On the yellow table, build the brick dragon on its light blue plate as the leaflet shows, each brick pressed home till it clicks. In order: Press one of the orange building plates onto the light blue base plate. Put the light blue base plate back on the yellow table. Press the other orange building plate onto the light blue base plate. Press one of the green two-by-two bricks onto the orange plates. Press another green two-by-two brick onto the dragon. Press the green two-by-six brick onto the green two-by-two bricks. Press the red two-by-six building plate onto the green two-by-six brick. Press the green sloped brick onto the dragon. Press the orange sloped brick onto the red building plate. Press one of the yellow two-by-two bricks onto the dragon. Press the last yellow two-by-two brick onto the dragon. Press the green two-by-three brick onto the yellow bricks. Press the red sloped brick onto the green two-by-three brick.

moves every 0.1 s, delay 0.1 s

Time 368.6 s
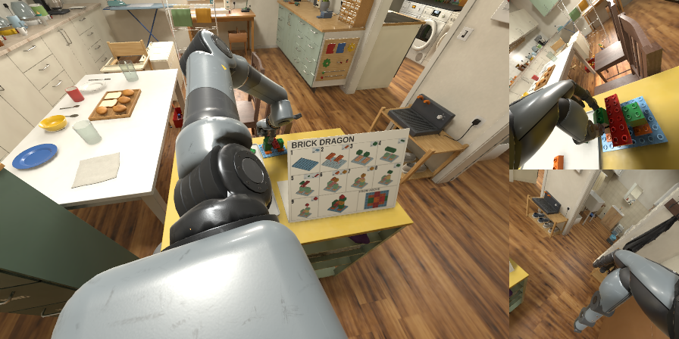C549 R636546271500600501594500533096t517487622i529606623m506607625r482607621e599539183 L513642425500600500553500415014t517474623i525433624m506455564r486457556e475537357 E571549

L500505499
L500505499
L500505499499500500500
hold
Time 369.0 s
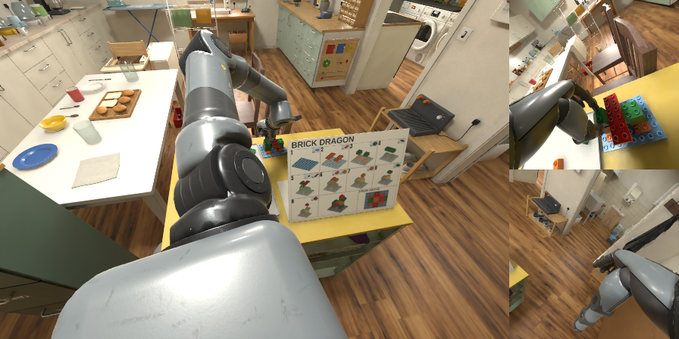C549 R636546271500600501594499533096t517487622i529606623m506607625r482607621e599539184 L513642425500600500549500413013t517474623i525433624m506455564r486457556e475537358 E571549

hold
L500502500
L500500500
L500500499
hold
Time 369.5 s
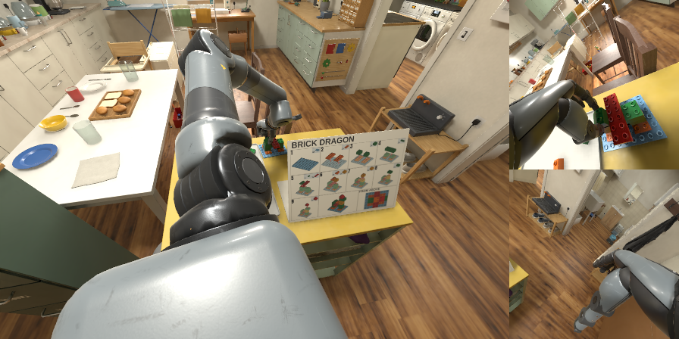C549 R636546271500600501594500533096t517487622i529606623m506607625r482607621e599539184 L513642425500600500549500413014t517474623i525434624m506455564r486457556e475537357 E571549

L499503499
L499505499
L499505500
hold
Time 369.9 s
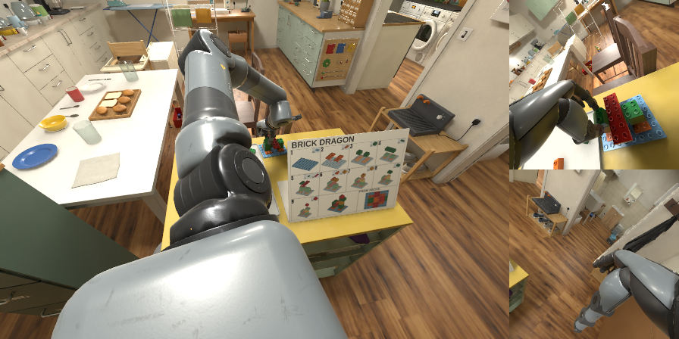C549 R636546271500600501594500533096t517487622i529606623m506607625r482607621e599539184 L513642425500600500549500413014t517474623i525433624m506455564r486457556e475537357 E571549

hold
L500507500
L500510500
L499515499
L499519500
